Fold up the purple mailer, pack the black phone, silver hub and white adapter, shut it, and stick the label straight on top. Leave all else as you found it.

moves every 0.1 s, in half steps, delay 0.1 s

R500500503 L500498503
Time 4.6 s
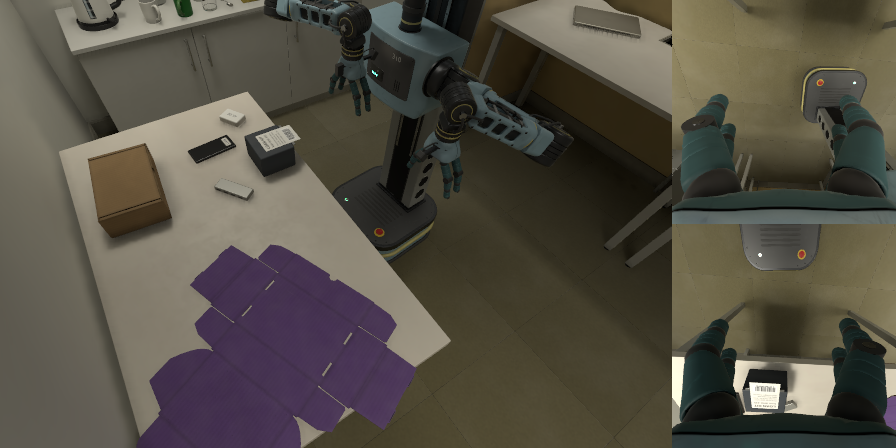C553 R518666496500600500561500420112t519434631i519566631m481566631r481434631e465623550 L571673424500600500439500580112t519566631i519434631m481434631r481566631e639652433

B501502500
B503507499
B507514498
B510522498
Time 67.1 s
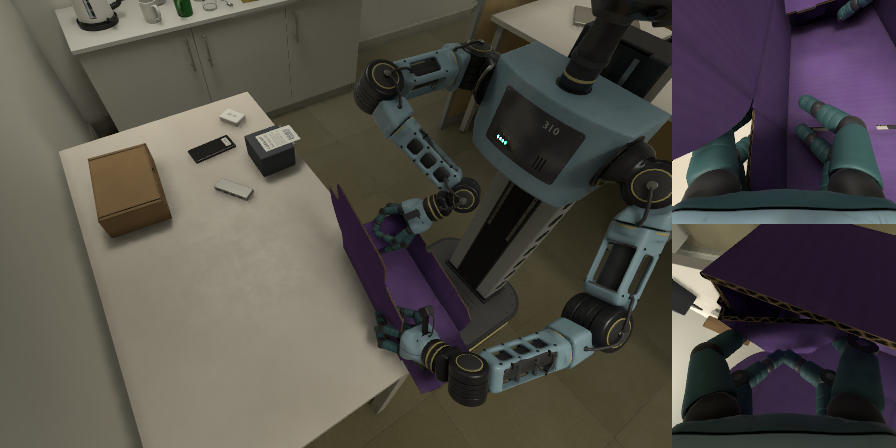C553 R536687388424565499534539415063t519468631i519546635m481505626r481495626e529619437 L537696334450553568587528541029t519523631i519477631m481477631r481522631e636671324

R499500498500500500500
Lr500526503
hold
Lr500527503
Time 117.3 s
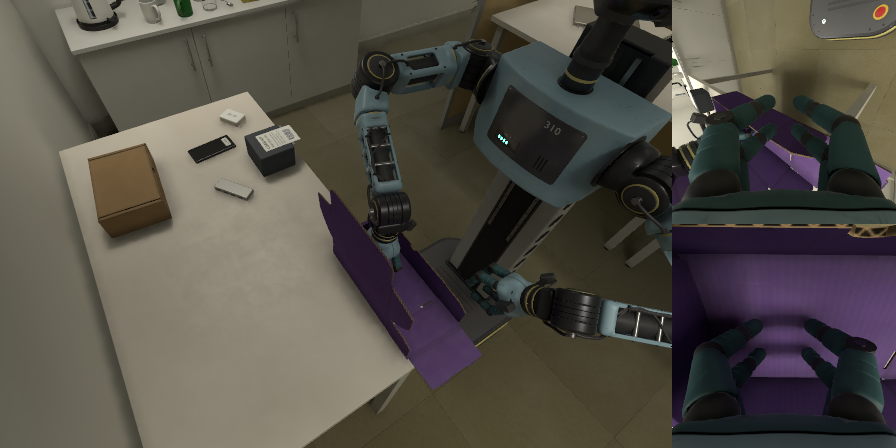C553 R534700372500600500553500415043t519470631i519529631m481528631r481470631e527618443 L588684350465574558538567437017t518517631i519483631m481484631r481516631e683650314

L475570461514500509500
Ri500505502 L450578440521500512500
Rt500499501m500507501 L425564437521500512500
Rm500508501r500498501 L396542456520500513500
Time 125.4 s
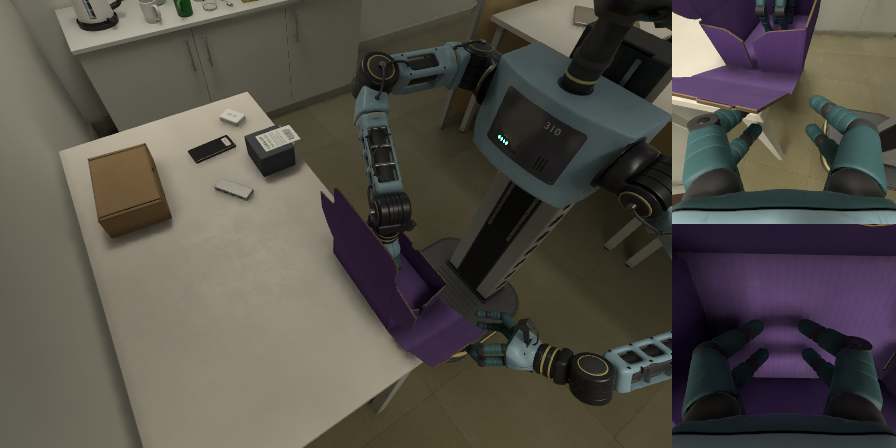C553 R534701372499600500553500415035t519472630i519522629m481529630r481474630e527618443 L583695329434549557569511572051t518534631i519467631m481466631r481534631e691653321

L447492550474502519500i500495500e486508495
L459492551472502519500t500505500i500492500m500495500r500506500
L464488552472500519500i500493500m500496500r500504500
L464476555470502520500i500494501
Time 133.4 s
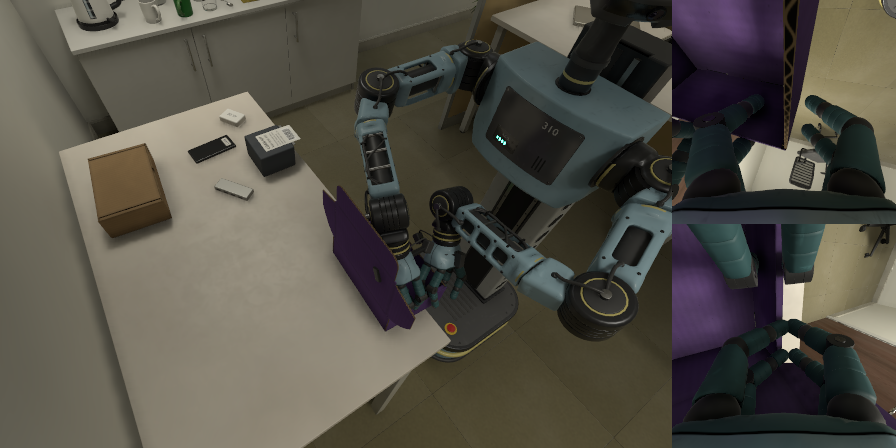C553 R544683337524585453545448428000t519500628i519512632m481514630r481499628e529624438 L567693349501585447584528546042t518529631i519471631m481469632r481529631e612636317

R499542506i500493499m500498501 Lm500507499
R501542504i500491498m500495500e502512499 Li500493500
Rm500493499 Lm500508499
Ri500492497 Li500494500
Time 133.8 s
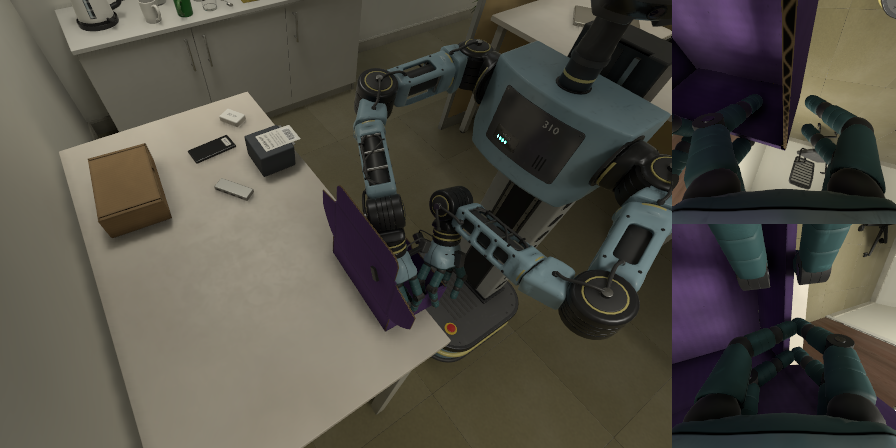C553 R544685338525584452545447428000t519507624i519515634m481516632r481506625e529625439 L568693349501585447584528547044t518529631i519469631m481469632r481529631e612636317

Ri500492497m500491499 Li500495500
Li500496500m500509498
Ri500492497m500490498
R503530498t500492505i500485494m500486494r500495503
Rt500501500i500468483m500470483r500510494 Li500497501
Rt500510494i500456470m500457470r500521483 Li500496501r500501500
Rt500512491i500452464m500454464r500525478 L501504502511506504500m500507499e512486486
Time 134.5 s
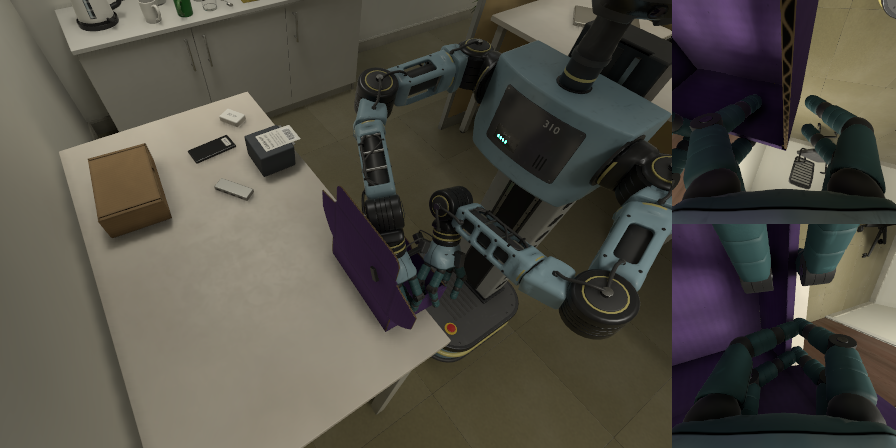C553 R544685338525584452545446428000t519508623i519516633m481515633r481507624e529625439 L567693349501585447584528547044t518529631i519469631m481470631r481529631e612636317

R503526498t500512492i500454466m500454466r500525479 L504504502524512512500e536476468
R505500496t500504497i500461474m500462474r500516488 L504500502537516519500
R507466492504502502500t500483505i500486491m500487491r500491502 L503494500544516522500i500501500
R506444498506502501500t500469508i500511498m500512498r500467507 L500478500548516521500i500503500m500504500
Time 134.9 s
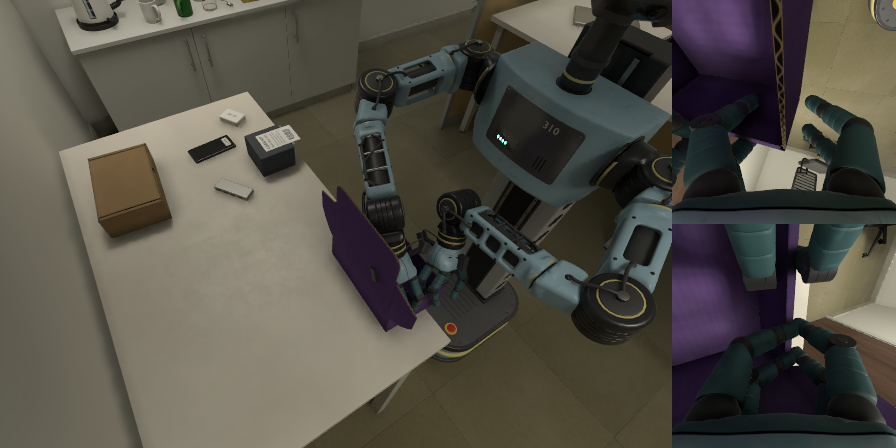C553 R544685338525585453545447428000t519508623i519515633m481514633r481507624e529625438 L568693349494589456584528546047t518529631i519466632m481473630r481530631e616634313

R500432513507502502500t500466507i500519499m500519499r500464506 L500456500549514518500i500504499m500501500
R491440547510502503500t500475504m500519501r500472505e487456530 L503426500543512510500m500496501
R476454578510500503500i500512501e478458554 L507402500536510498500t500503500i500499500m500492501r500503500
R468470600511500502500e472468576 L522396489526522485500t500509500i500493500m500486501r500508500
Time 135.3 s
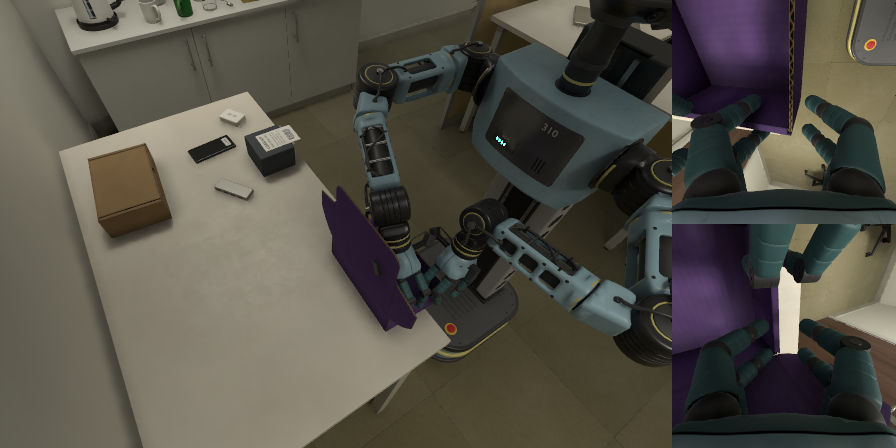C553 R544677339523586456545450426037t519474631i519526631m481526631r481475631e528620440 L567688349482597482586524546044t518529631i519469631m481476630r481530631e631632305

R460482613512498503500t500498500r500497500e472478586 L537402477519542476500t500508500r500508500
R463490616517500510500e478476584 L561410459514558472500
R467496618523502520500e487466575 L582416446510566470500
R472500619527504529500e494460565 L602434433505576476500
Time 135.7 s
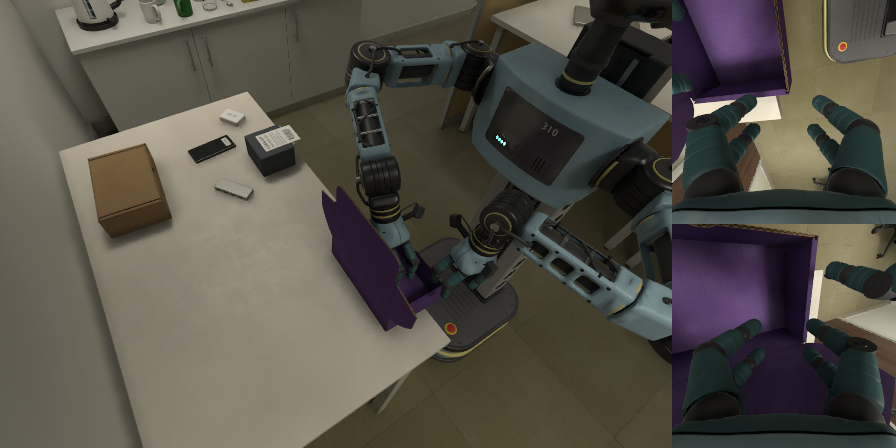C553 R538673355521590461546455423046t519469631i519531631m481531631r481469631e524615453 L572672346490599496594511532058t518537631i519463631m481463631r481537631e639625303

R473504621530504533500e499456558 L614456426502586486500i500499500
R473508621531504534500e503458553 L622478420501596492500
R475512619532504536500 L627492419499600496500
R477520618532504536500 L628498418499604496500
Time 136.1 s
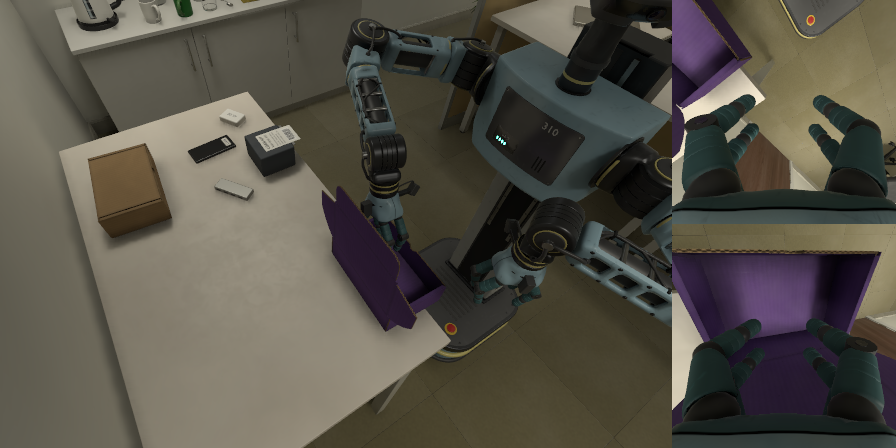C553 R533674376503597476550478416046t519469631i519531631m481531631r481469631e524607466 L591663333498600501598502481059t518538631i519462631m481462631r481538631e664622302

R481528614531502534500 L628500418498604497500
R486526588524502525500 L628500418498604497500
R491518554 L628500421499602498500
L600500440499580498500
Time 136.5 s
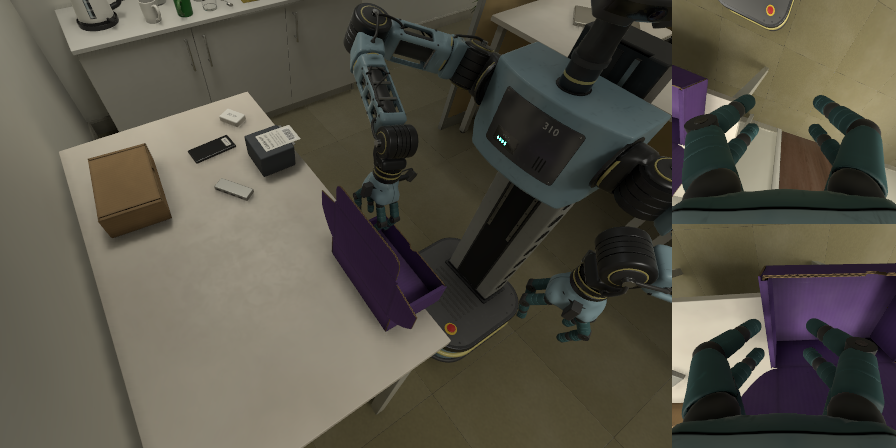C553 R529677392487599489551497414046t519469631i519531631m481531631r481469631e524604471 L609663321499600501577502436059t518538631i519462631m481462631r481538631e684621308

L561500464
hold
hold
hold
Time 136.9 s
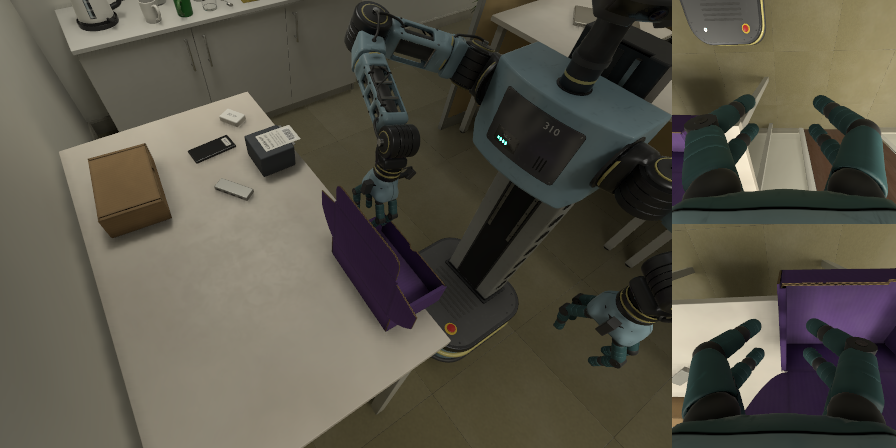C553 R529678394485599492550501414046t519469631i519531631m481531631r481469631e524604472 L621663313499600501550501414059t518538631i519462631m481462631r481538631e697620317

hold
hold
hold
R502498503 L504498502
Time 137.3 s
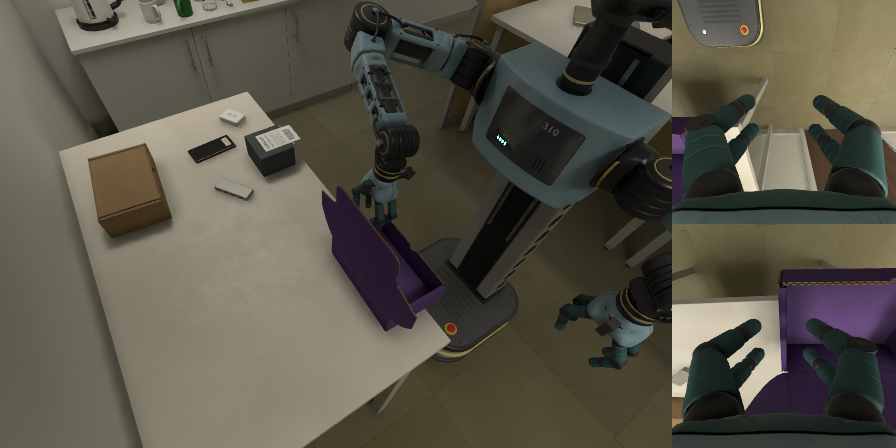C553 R529678394485599492550501414046t519469631i519531631m481531631r481469631e524604472 L621663313500600501550501413059t518538631i519462631m481462631r481538631e697620317

R504498505 L507498502e500508500
hold
hold
hold
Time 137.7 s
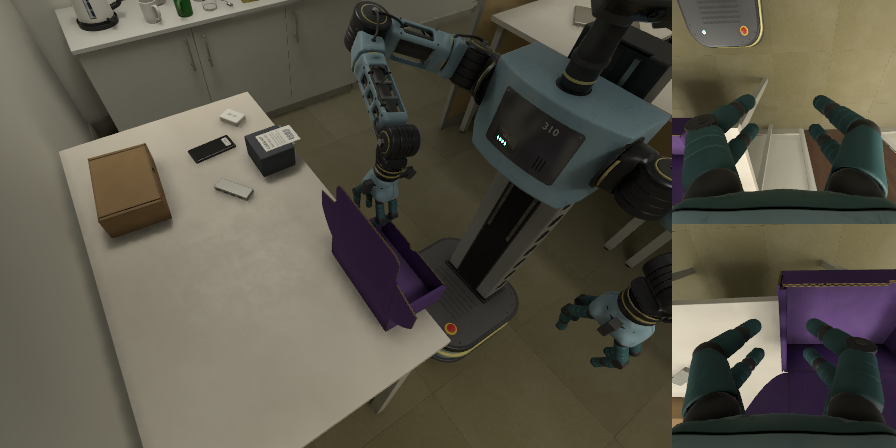C553 R529678395485599492550501414046t519469631i519531631m481531631r481469631e524604472 L622663313500600501550501413059t518538631i519462631m481462631r481538631e698621317

hold
hold
R497524502t500505500i500495500m500495500r500505500
R492546503497500500500t500511500i500489500m500489500r500511500e496516495
R492562503t500503499i500495499m500495499r500505499
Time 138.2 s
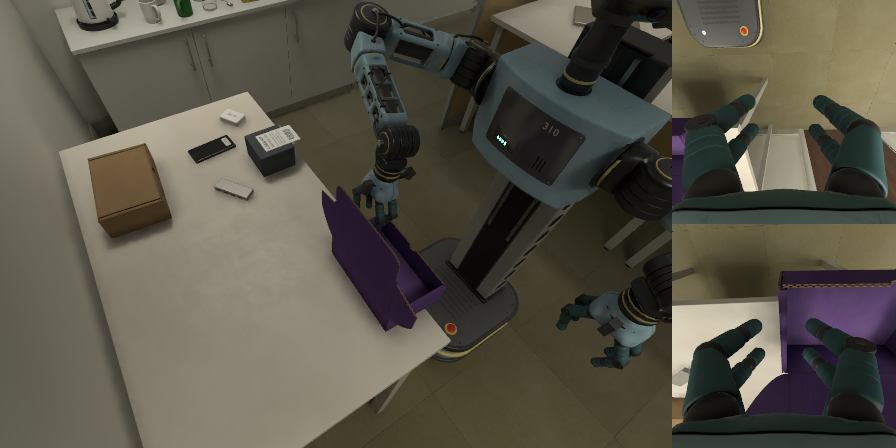C553 R529681395485599492550501414037t519474631i519527631m481527631r481473631e524605471 L622663313500600501550501413059t518538631i519462631m481462631r481538631e698621317

R495564504t500503500i500496500m500496500r500504500
R498560504t500502500i500496499m500496499r500504499
R500552503t500508499i500490498m500490498r500510498
R500536503t500501500i500498500m500499500r500502500
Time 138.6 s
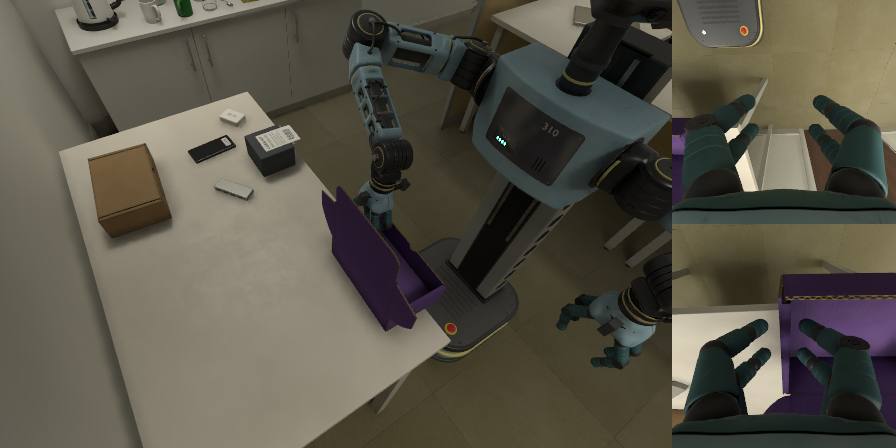C553 R528690395485598491550500414029t519477631i519522631m481522631r481478631e523608470 L622663313500600501550501413059t518538631i519462631m481462631r481538631e698621317

R501520502t500504499i500493498m500493498r500507498
Rt500498501i500502501m500502501r500498501
Rt500503499i500496499m500496499r500504499
Rt500503500i500498501m500499501r500502501
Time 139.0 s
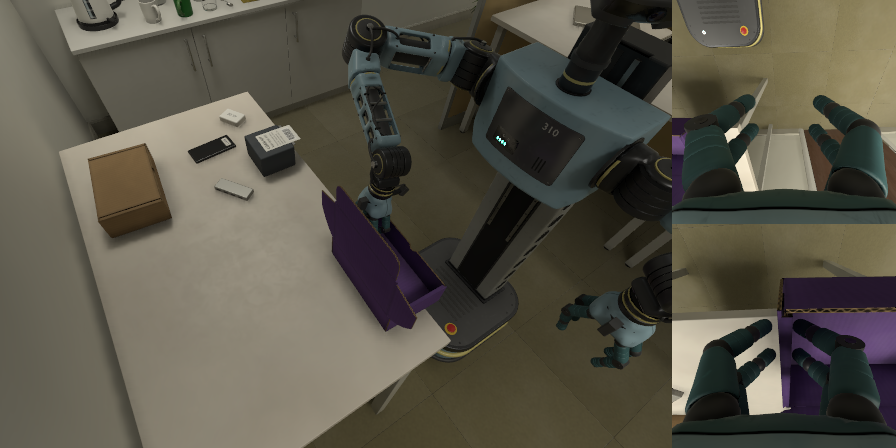C553 R528693395485598491550500414022t519480631i519518630m481517630r481482630e523611469 L622663313500600501550501413059t518538631i519462631m481462631r481538631e698621317

Rt500504500m500498501
Ri500498501m500498501r500502501
Rt500503501i500497501m500497501r500503501
Rt500503501i500496501m500496501r500504501
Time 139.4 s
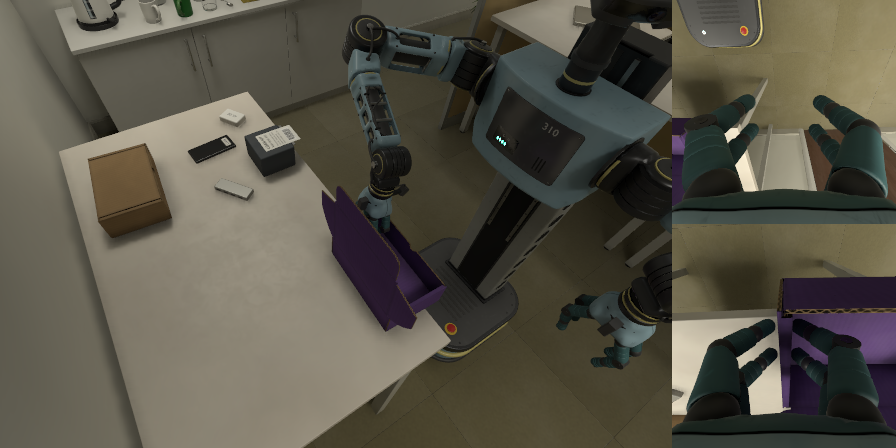C553 R528693395485598491550500414015t519484630i519515631m481515631r481485631e523611469 L622663313500600501550501413059t518538631i519462631m481462631r481538631e698621317

Rt500504500i500495500m500496500r500504500
Rt500505500i500494500m500495500r500505500
Rt500505500i500496500m500494500r500506500
Rt500501500i500496499m500497499r500503499
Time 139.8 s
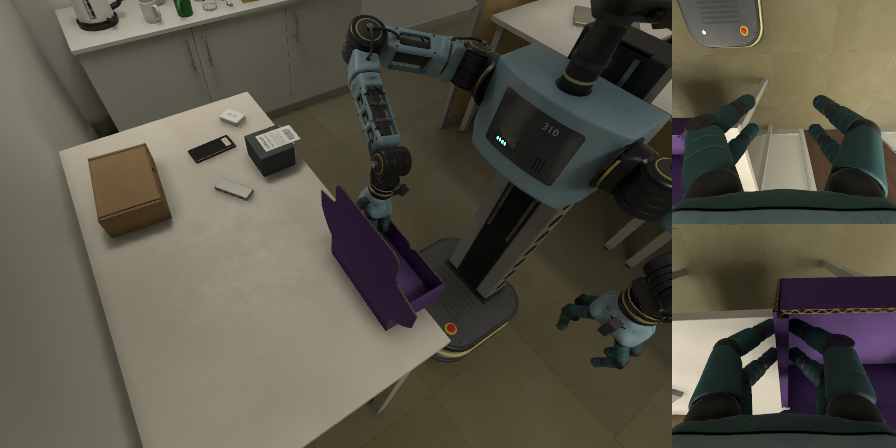C553 R528693395485598491550500414007t519488631i519511632m481512631r481488632e523611469 L622663313500600501550501413059t518538631i519462631m481462631r481538631e698621317

Rt500505498i500491496m500492496r500509496
Rt500509495i500485492m500486492r500515492
Rt500510495i500483491m500484492r500517491
Rr500516492
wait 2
R475498514500498500500
R448498524
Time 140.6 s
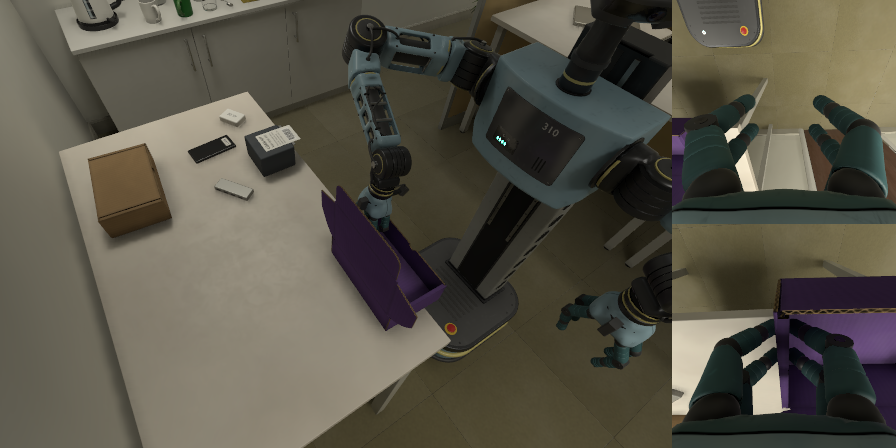C553 R528693395485598491550500414004t519489630i519510631m481510631r481490631e523611470 L622663313500600501550501413059t518538631i519462631m481462631r481538631e698621317

R425498534
R416500538e503500543
R413500538500498500500
R413498538
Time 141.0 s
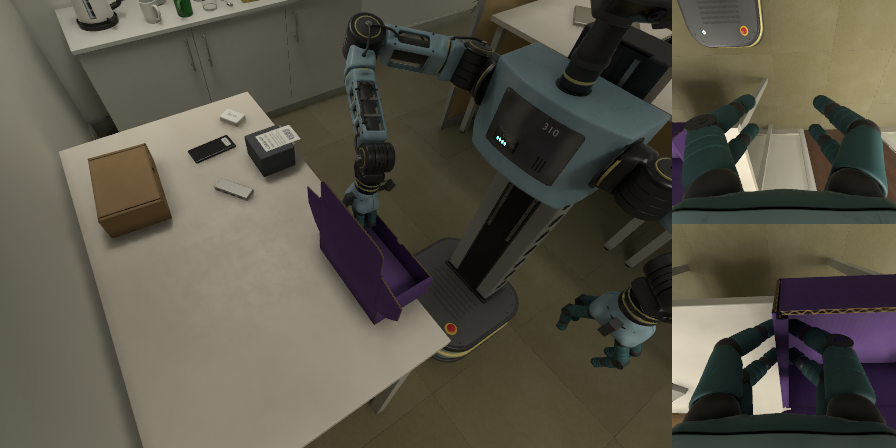C553 R517693400485599491551500414004t519489630i519509631m481510631r481490631e523611477 L622663313500600501550501413059t518538631i519462631m481462631r481538631e698621317

R415498537
R413498538
R416500538500498503500
R413498538
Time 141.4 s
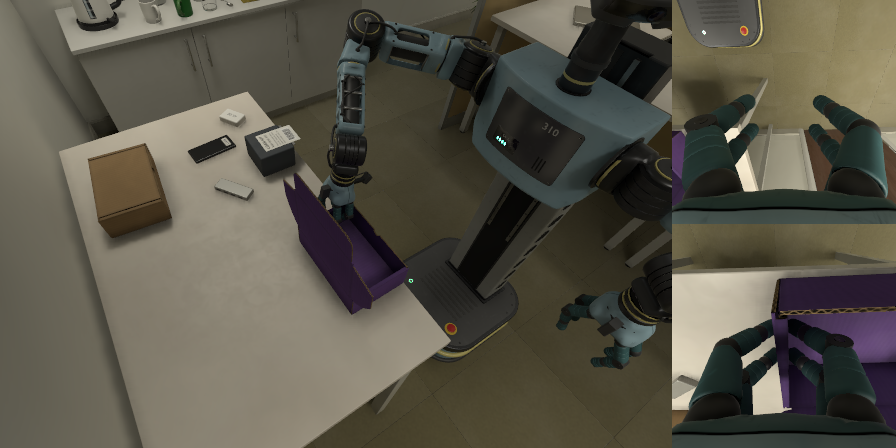C553 R503693405486599491552500415004t519489630i519509631m481510631r481490631e523613482 L622663313500600501550501413059t518538631i519462631m481462631r481538631e698621317

R415498537
R415498537i500485493
R416500538500498500500e500506503
R419498536t500507497i500489495m500489495r500512495
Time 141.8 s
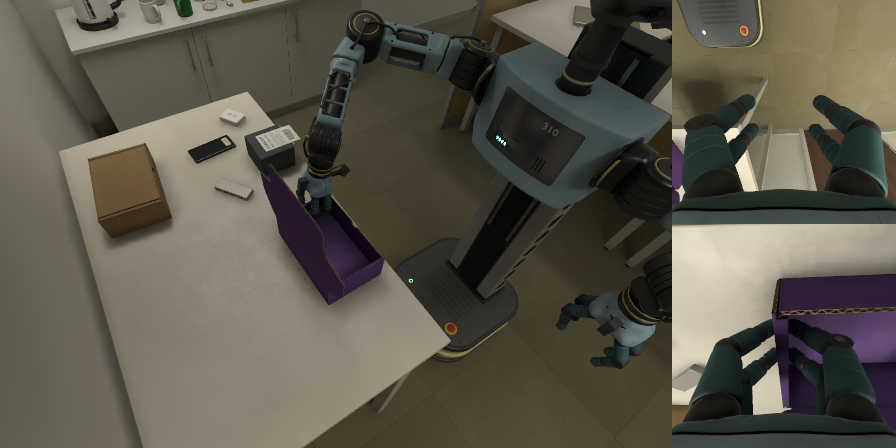C553 R489693411485598491553500415004t519489630i519509631m481510631r481490631e524615484 L622663313500600501550501413059t518538631i519462631m481462631r481538631e698621317

R442498526t500502499i500496498m500496498r500504498
R469498516t500499500i500501500m500501500r500499500
Rt500497500i500503500m500503500r500497500
Rt500495500i500505500m500504500r500495500
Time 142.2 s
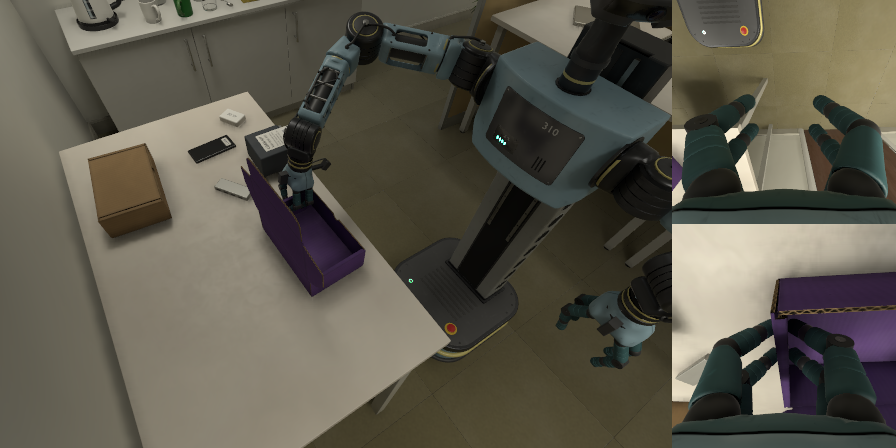C553 R480693415486599491554500416008t519487631i519511631m481512631r481489631e523615484 L622663313500600501550501413059t518538631i519462631m481462631r481538631e698621317

Rt500491500i500511500m500509500r500490500
Rt500493500i500509500
Rt500496500r500494500
Rm500502500r500498500
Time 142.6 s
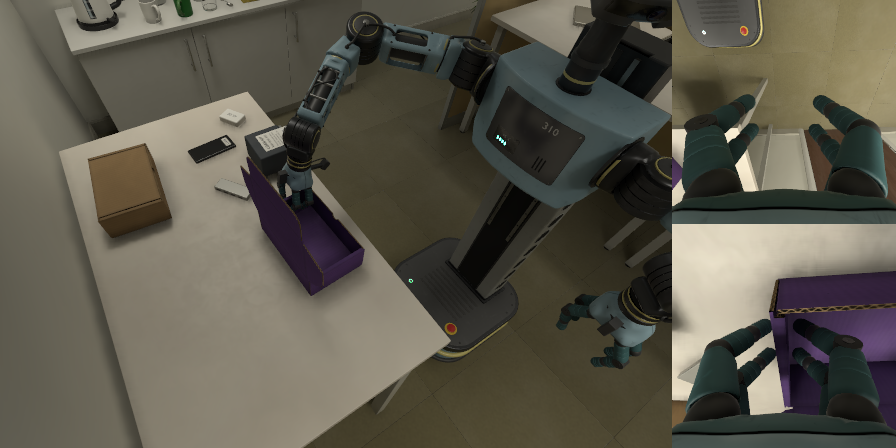C553 R480693415485598491554500416025t519479631i519520631m481520631r481480631e523615484 L622663313500600501550501413059t518538631i519462631m481462631r481538631e698621317

hold
R501494502t500494500i500506500m500506500r500494500
R501470502t500483500i500517500m500517500r500483500
R501440502
R499408506
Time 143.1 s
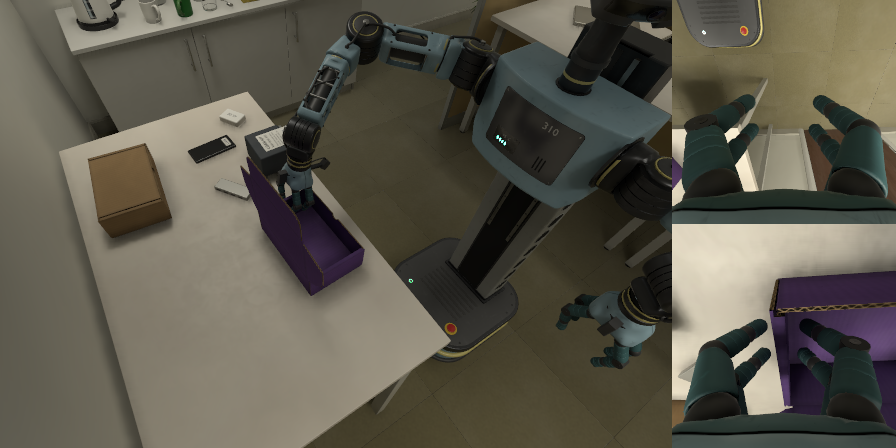C553 R480692415485598491554500416038t519472631i519527631m481527631r481473631e524615484 L622663313500600501550501413059t518538631i519462631m481462631r481538631e698621317

R500392510e510462517
R502414509
R502450506
hold
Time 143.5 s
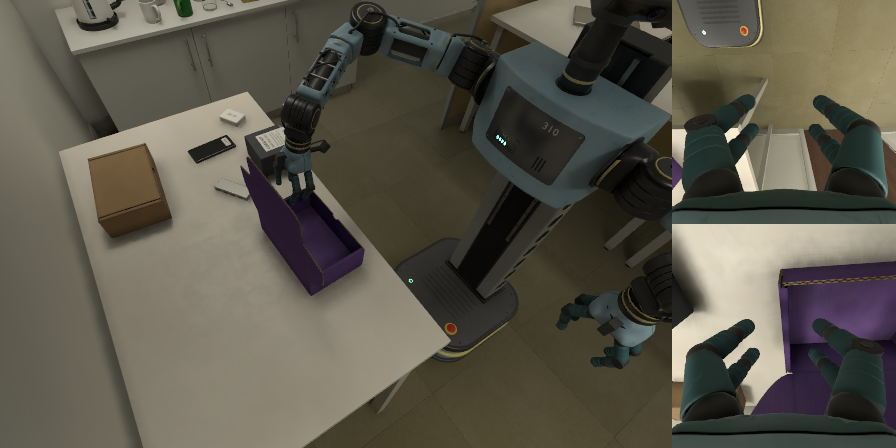C553 R480676416485598490554500416060t519462631i519538631m481538631r481462631e525609487 L622663314500600501550501413059t518538631i519462631m481462631r481538631e698621317

hold
hold
hold
R489486538505498494500t500490500i500510500m500510500r500490500
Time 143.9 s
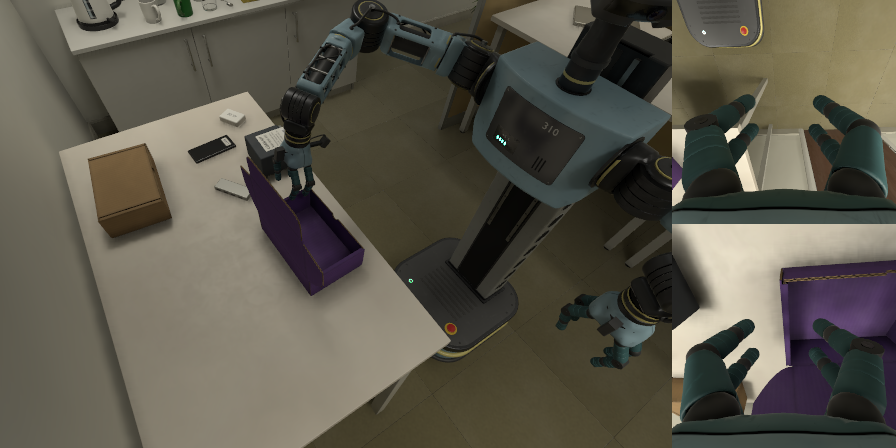C553 R479675416485598491554500416060t519462631i519538631m481538631r481462631e525609487 L622663313500600501550501413059t518538631i519462631m481462631r481538631e698621317

R476476574511496484500
R464470602513494478500
R461474615515492476500
R461484620512492483500e508500524
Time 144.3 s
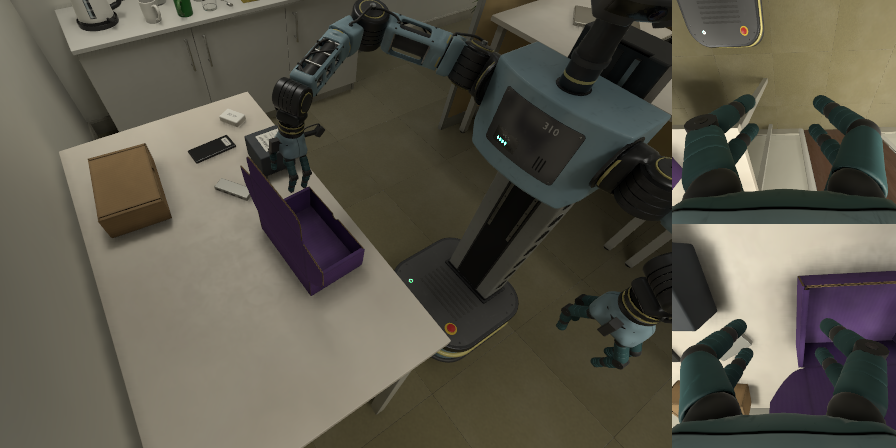C553 R476672427493600495555500417078t519452631i519547631m481547631r481453631e526610490 L622663313500600501550501413059t518538631i519462631m481462631r481538631e698621317

R462492622509492488500
R461496625505492496500
R464498618502492499500
R474498588
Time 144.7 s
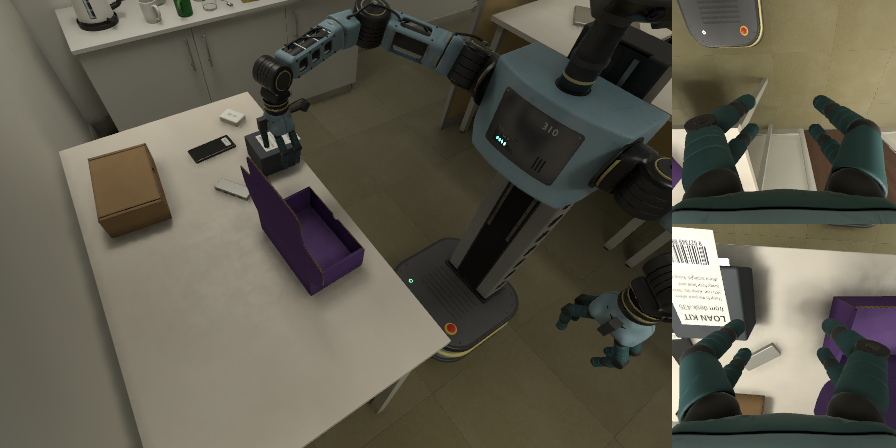C553 R469670446500600499559499419079t519452631i519547631m481547631r481453631e529611497 L622663313500600501550501413059t518538631i519462631m481462631r481538631e698621317

hold
R496500518
hold
hold
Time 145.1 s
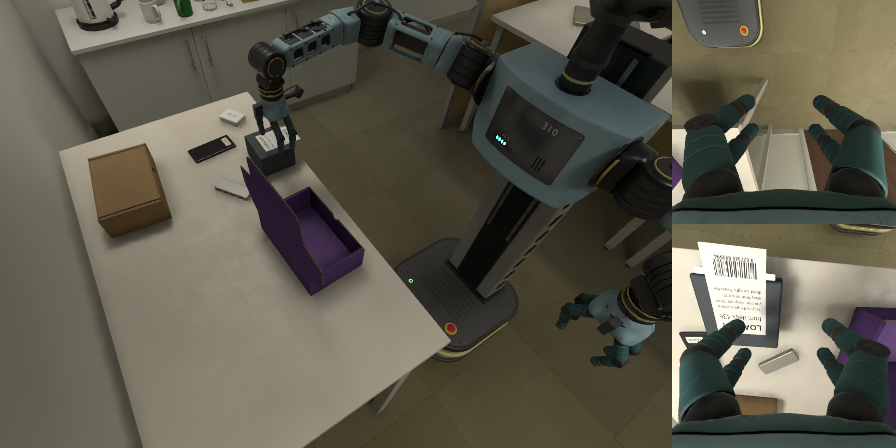C553 R467670454500600499561499421079t519452631i519547631m481547631r481453631e529612499 L622663314500600501550501413059t518538631i519462631m481462631r481538631e698621317

hold
hold
hold
B504494500
B511485500
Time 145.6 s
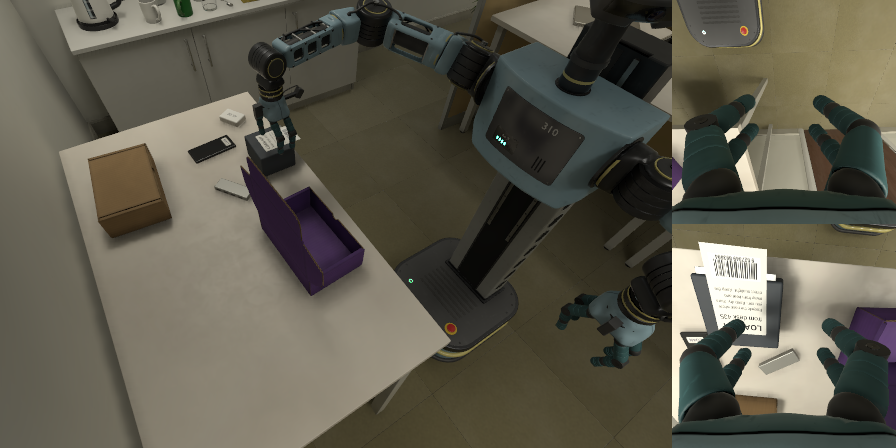C553 R467670454500600500561500421079t519452631i519547631m481547631r481453631e529612499 L622663314500600501550501413059t518538631i519462631m481462631r481538631e698621317

B520474500
B527464499
B533456499
B537451499
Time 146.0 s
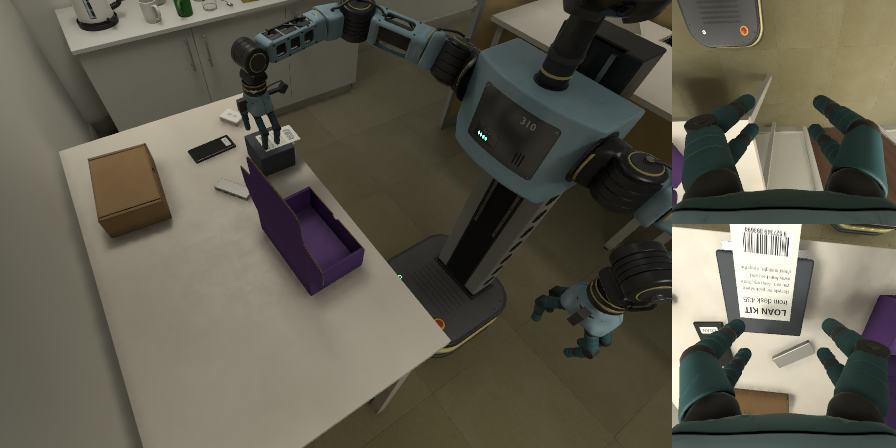C553 R450670461500600500561500420079t519452631i519547631m481547631r481453631e512612506 L605663320500600501550501413059t518538631i519462631m481462631r481538631e680621323

B539449500
B538449500
B536452499
B533457499
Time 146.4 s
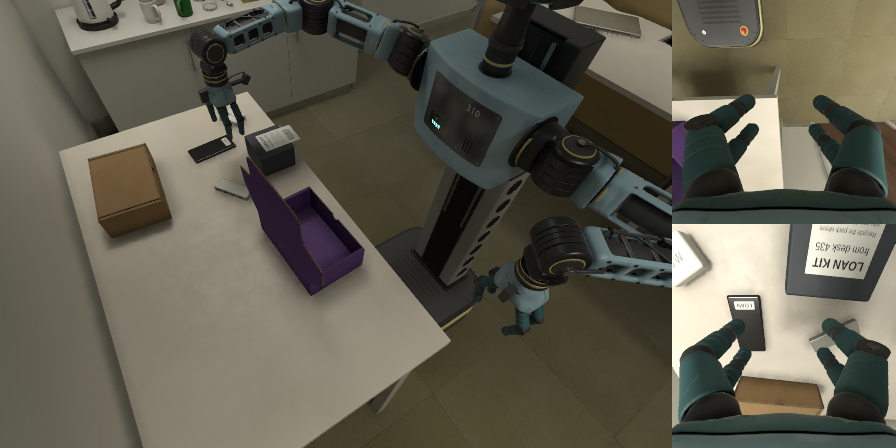C553 R427671470500600500560500420079t519452631i519547631m481547631r481453631e493612513 L582663328500600501550501413059t518538631i519462631m481462631r481538631e661621330

B527464499
B520473500
B512483500
hold
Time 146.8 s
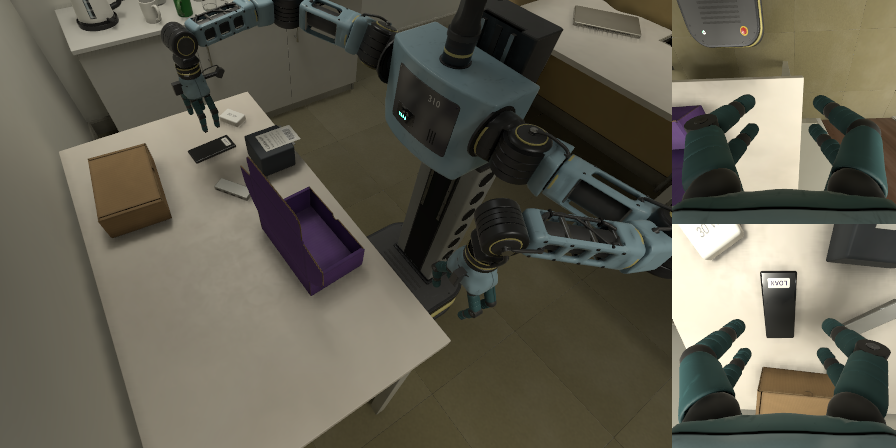C553 R410671477500600499560499420079t519452631i519547631m481547631r481453631e474612521 L565663335500600500550500413059t518538631i519462631m481462631r481538631e641621338

hold
hold
hold
hold
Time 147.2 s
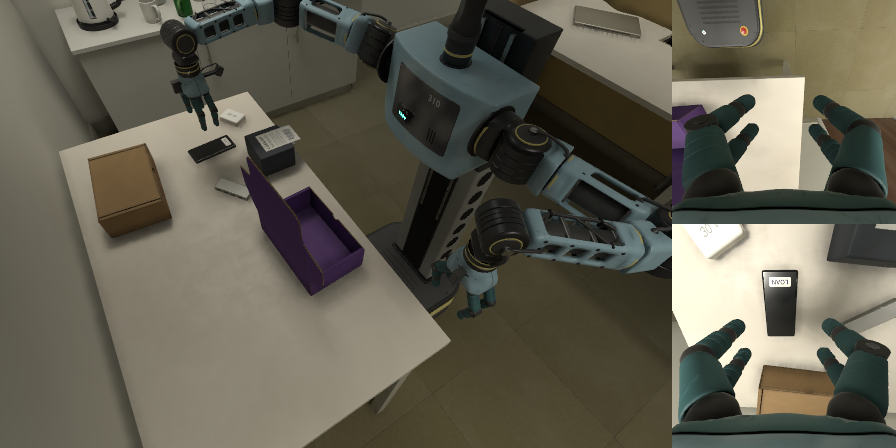C553 R411670476500600500560500420079t519452631i519547631m481547631r481453631e474612521 L566663335500600501550501413059t518538631i519462631m481462631r481538631e641621338

hold
hold
hold
hold
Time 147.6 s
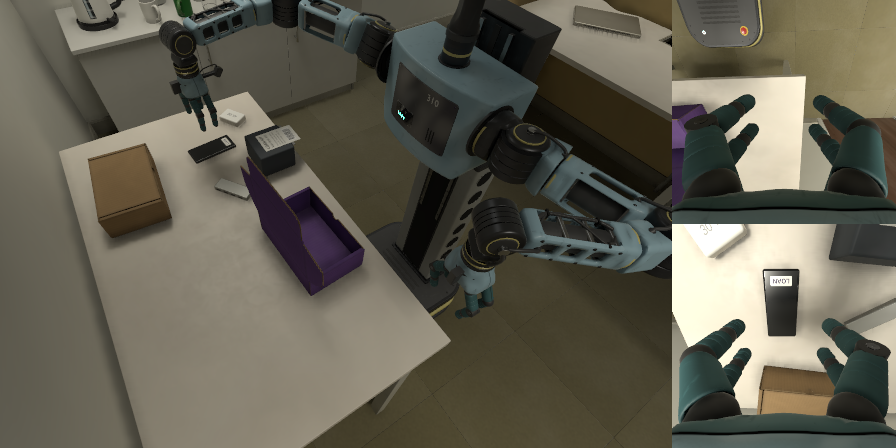C553 R411670477500600499560500420079t519452631i519547631m481547631r481453631e473612521 L565663335500600501550501413059t518538631i519462631m481462631r481538631e641621338

hold
hold
R501534504t500501500
R502570509
R502600509
